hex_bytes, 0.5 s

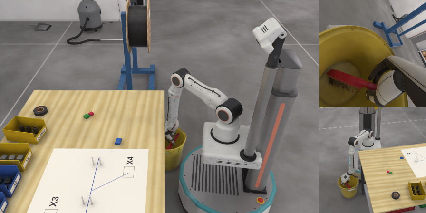R 91 1588 1640, 33 94 -1, -44 17 88, 31, tips 20 39 177, 33 91 178, 9 91 178, -14 59 82, -31 58 75. Camera 1774, 0 60 80, 100 0 0

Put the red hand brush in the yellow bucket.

7047754378008008006AE8077138078018F17FF8018F98038037F58698017F1859
